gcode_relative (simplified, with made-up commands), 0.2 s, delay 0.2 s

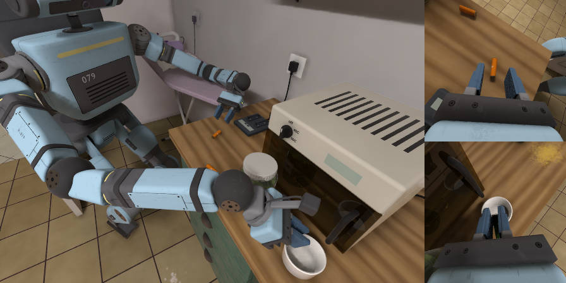R 956 -241 115, 78 19 -59, 23 -97 0, 14. L 598 138 72, -11 -80 -60, -99 13 0, 41. Camera 896 -490 525, -37 67 -64, 88 48 -1

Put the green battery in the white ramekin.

T1 G91 G1 X1.9 Y1.4 Z-2.4 A0.0 B0.0 C0.0 S0.1
T2 G91 G1 X0.0 Y0.3 Z0.0
